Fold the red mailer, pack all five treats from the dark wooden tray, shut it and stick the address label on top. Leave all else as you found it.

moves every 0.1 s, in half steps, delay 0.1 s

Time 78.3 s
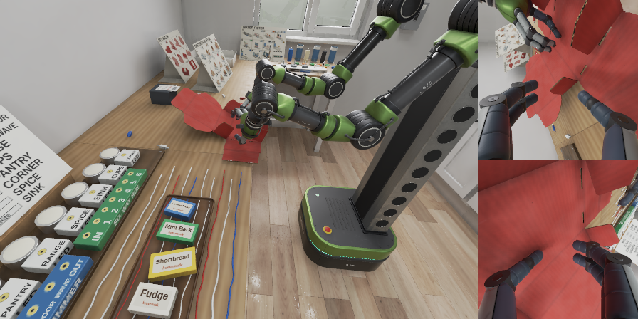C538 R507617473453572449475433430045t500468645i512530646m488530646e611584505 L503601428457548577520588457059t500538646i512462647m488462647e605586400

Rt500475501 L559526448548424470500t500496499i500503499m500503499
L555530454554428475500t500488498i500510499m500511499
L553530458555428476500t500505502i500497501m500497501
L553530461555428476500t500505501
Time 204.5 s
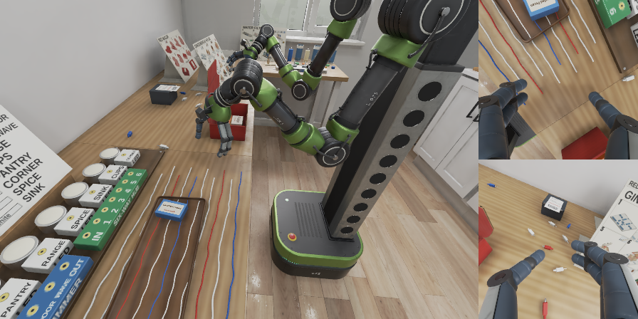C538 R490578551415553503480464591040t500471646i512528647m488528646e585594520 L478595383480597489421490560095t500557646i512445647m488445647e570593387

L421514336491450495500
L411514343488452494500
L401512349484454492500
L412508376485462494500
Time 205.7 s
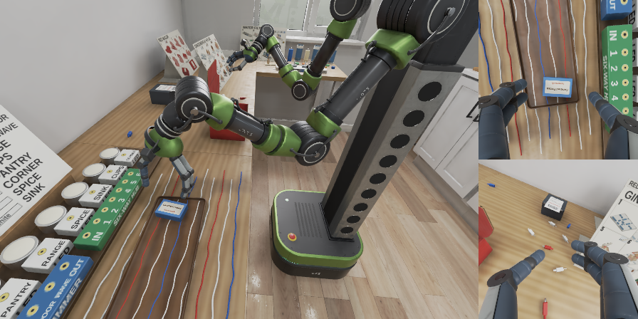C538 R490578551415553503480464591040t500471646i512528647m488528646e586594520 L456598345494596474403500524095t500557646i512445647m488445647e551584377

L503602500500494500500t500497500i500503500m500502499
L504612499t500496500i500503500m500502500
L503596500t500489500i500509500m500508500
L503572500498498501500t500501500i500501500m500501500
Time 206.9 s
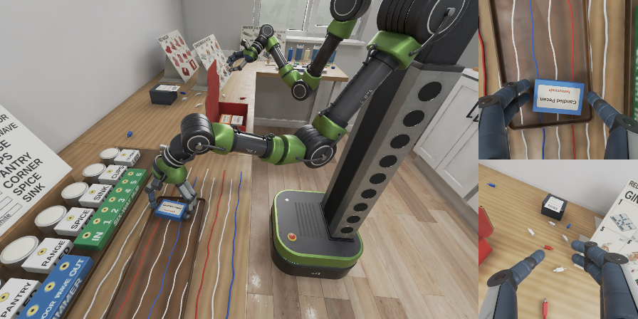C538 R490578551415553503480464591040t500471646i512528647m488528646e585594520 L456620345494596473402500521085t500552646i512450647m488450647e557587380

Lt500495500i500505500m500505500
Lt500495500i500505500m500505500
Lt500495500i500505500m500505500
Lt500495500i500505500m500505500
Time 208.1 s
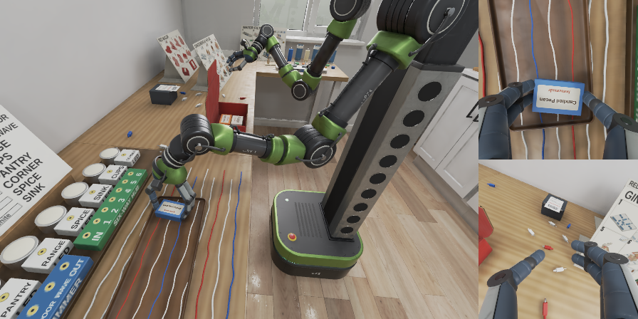C538 R490578551415553503480464591040t500471646i512528647m488528646e586594520 L456620345494596473402500521069t500544645i512458647m488457647e557587380

hold
L501504502
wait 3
L503502500
L503492500
L503476500
L502440499
L501408504503502498500
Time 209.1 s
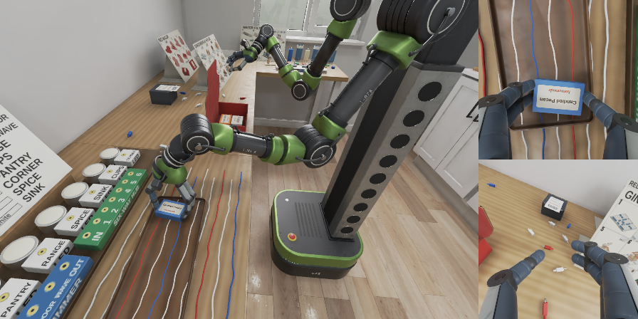C538 R490578550415553503480464591040t500471646i512528647m488528646e585594520 L456620345495596473402500521069t500544645i512458647m488458647e557587380

L504416530515518480500
L514446563525536460500
L541478593522550447500
L569494616512558447500
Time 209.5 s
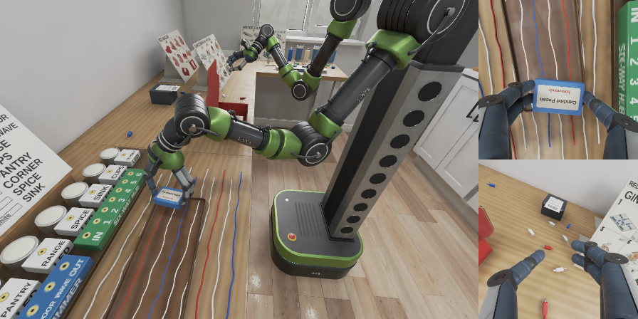C538 R490578551415553503480464591040t500471646i512528647m488528646e586594520 L457608350503598481405509531069t500544645i512458647m488458647e549583378

L589496638497558464500
L596490656486556488500
L593480669483554511500
L588470675483550526500
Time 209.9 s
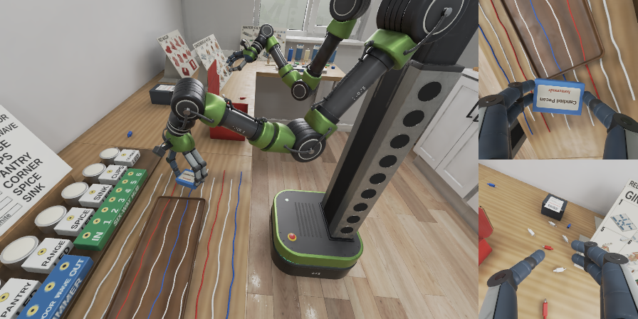C538 R490578550415553503480464591040t500471646i512528647m488528646e586594520 L469607371513596476421524556069t500544645i512458647m488458647e555587387

L582458675489550534500
L580452674494548538500
L576446672500550538500
L574446671506552536500
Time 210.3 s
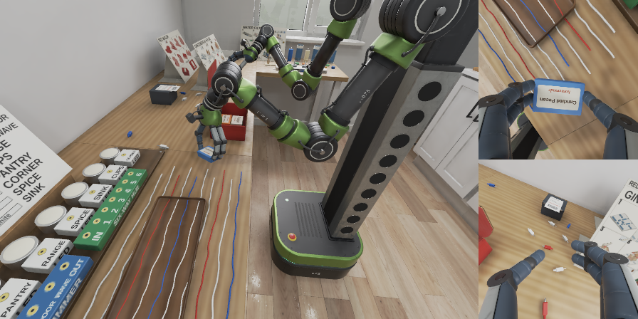C538 R490578551415553503480464591040t500471646i512528647m488528646e585594520 L480601397489595470435516574069t500544645i512458647m488458647e572594395

L570448672509554531500
L565456675511556524500
L556468680512556516500
L549482684512558506500
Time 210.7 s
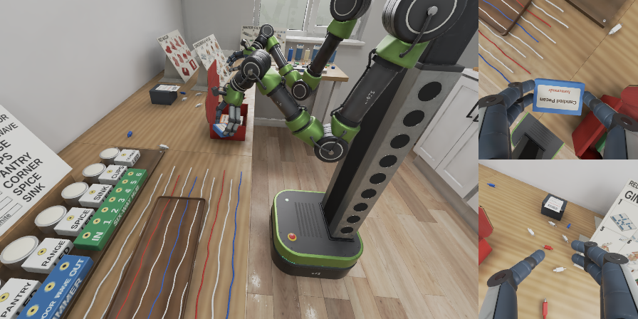C538 R490578551415553503480464591040t500471646i512528647m488528646e585594520 L490594424467592479456505590069t500544645i512458647m488458647e580596399

L540498685512558496500
L533512686508560488500
L528524687505560481500
L527528678504556476500
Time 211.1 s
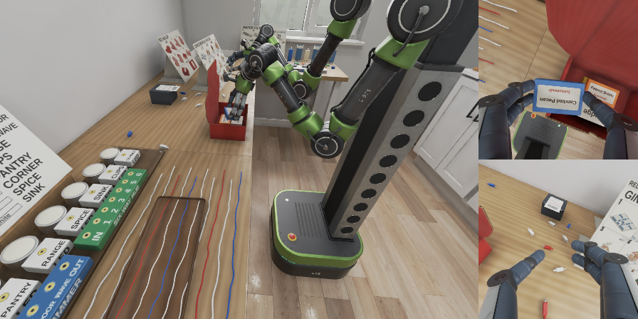C538 R490578551415553503480464591040t500471646i512528647m488528646e585594520 L495593448463593492481501598069t500544645i512458647m488458647e578595403

L522522633502542480500
L515512580
hold
hold
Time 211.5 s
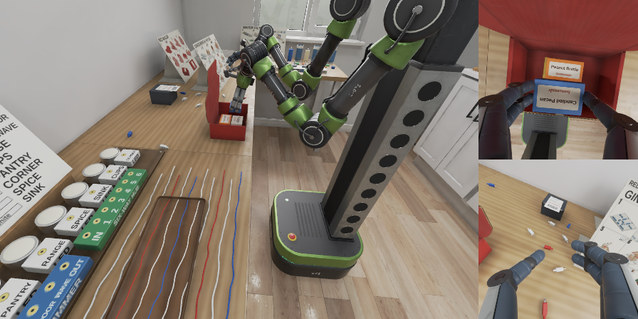C538 R490578551415553503480464591040t500471646i512528647m488528646e585594520 L498597471472596501505501600069t500544645i512458647m488458647e571592411

L502498503502502499500
hold
hold
L484520500
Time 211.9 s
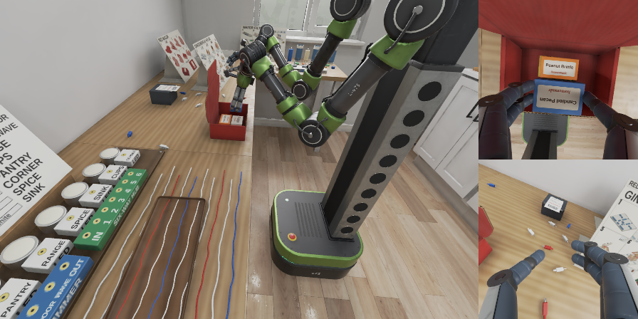C538 R490578551415553503480464591040t500471646i512528647m488528646e585594520 L498597473473596502507500600069t500544645i512458647m488458647e570591412

L469540499
L466562499
L476572499
L489568499
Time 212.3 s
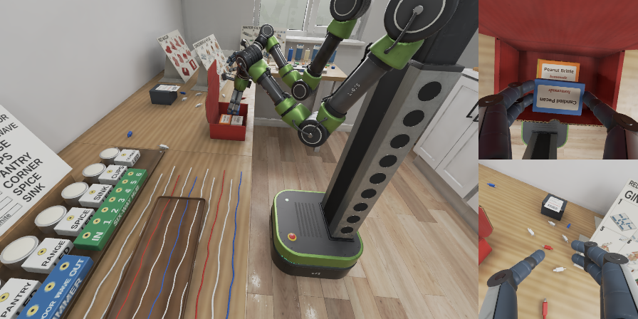C538 R490578551415553503480464591040t500471646i512528647m488528646e585594520 L494603473474596502508500600069t500544645i512458647m488458647e570591411

L498552497
L500532497
hold
hold
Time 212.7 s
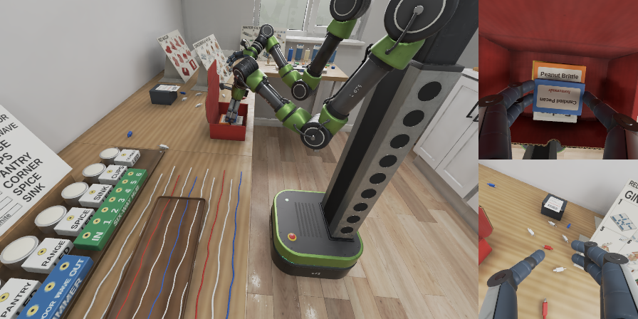C538 R490578551415553503480464591040t500471646i512528647m488528646e585594520 L493611473474596502507500600069t500544645i512458647m488458647e572592410

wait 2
Lt500491500i500507500m500507500
Lt500501500i500500501m500500501
Lt500502500i500499500m500499500
Lt500503500i500497500m500497500
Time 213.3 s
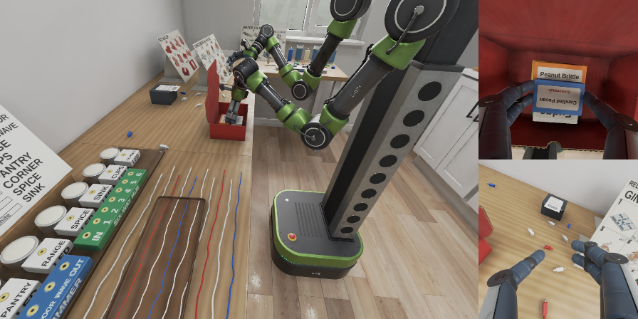C538 R490578551415553503480464591040t500471646i512528647m488528646e585594520 L493611473473596502507500600072t500546645i512457647m488456647e572592410

Lt500503500i500496500m500496500
Lt500507500i500492500m500492500
Lt500507500i500492500m500492500
hold
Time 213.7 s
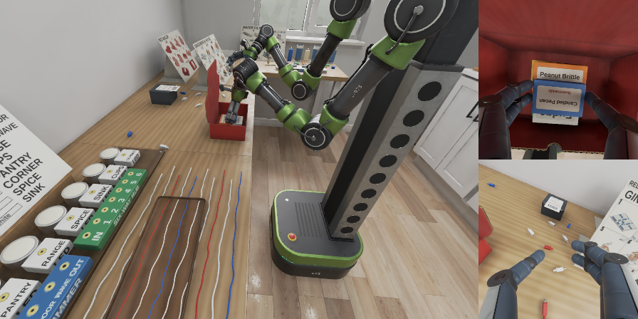C538 R490578551415553503480464591040t500471646i512528647m488528646e585594520 L493612473473596502507500600082t500551645i512451647m488451647e572592410

Lt500502500
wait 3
L502496499
L502492499
L513472497
